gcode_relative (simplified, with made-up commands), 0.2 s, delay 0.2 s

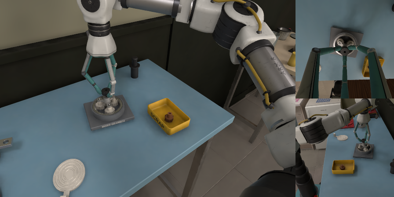R 592 -25 101, 0 0 -100, -41 -91 0, 25, tips 0 -18 199, 17 8 199, -17 10 199. Camera 56 133 521, 66 -40 -63, -49 -87 4

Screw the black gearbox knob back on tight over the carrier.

G91 G1 X0.1 Y-0.5 Z-0.1 A0.0 B0.0 C-23.8 S10.6
